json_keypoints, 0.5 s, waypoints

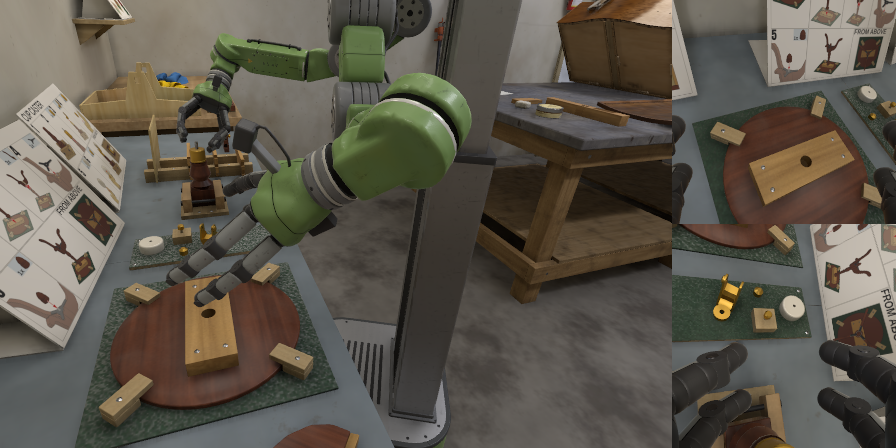R 479 -2 206, 10 69 -71, 87 29 40, 47, tips 18 -32 147, 18 32 147, -18 32 147, -18 -32 147. L 208 493 252, 80 -13 -58, -1 -98 21, 126, tips 18 74 147, 18 -74 147, -18 -74 147, -18 74 147. Base. Camera 27 859 484, 11 -87 -48, -99 -15 4
{"right": {"points": [467.0, -85.7, 291.7, 449.6, -12.2, 192.5, 507.8, 7.4, 219.6], "thumb": [18.4, -31.5, 147.0], "index": [18.4, 31.6, 146.6], "middle": [-18.4, 31.7, 146.8], "ring": [-18.4, -31.8, 147.0]}, "left": {"points": [111.5, 509.3, 321.8, 207.4, 422.1, 267.7, 208.2, 564.8, 236.3], "thumb": [18.4, 74.0, 146.6], "index": [18.4, -74.1, 146.5], "middle": [-18.4, -74.1, 146.5], "ring": [-18.4, 74.1, 146.5]}, "base": [0.0, 0.0, 0.000]}

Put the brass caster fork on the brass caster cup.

{"right": {"points": [446.8, -16.6, 281.5, 448.5, 13.4, 160.6, 459.7, 70.9, 193.7], "thumb": [18.4, -31.6, 147.0], "index": [18.4, 31.7, 146.6], "middle": [-18.4, 31.9, 146.7], "ring": [-18.4, -31.9, 147.0]}, "left": {"points": [112.0, 509.0, 321.7, 207.9, 421.8, 267.6, 208.8, 564.5, 236.3]}, "base": [0.1, 0.0, 0.000]}
